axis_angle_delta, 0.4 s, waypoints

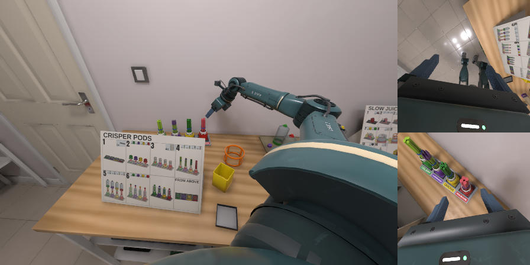R 544 -547 229, 56 9 -82, 19 -98 1, 76. L 473 236 385, 0 0 -100, 0 -100 0, 110. Base. Head -41 36. Camera 95 -57 569, 61 -53 -58, -66 -75 0

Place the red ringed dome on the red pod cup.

right position: -9.7 -6.9 -0.6; rotation: -0.17 0.49 0.85 24.9
left position: 0.0 0.0 0.0
base: 0.0 0.0 0.0
head: -0.1 0.0
